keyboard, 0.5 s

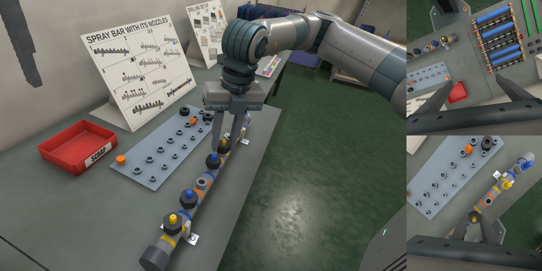R 91 383 457, 0 100 0, 99 0 16, 33. L -258 151 238, 0 100 0, -63 0 -78, 128. Base. Camera 470, 6 61 79, 99 -10 0

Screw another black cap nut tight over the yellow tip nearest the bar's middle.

R> s1 e8 z12
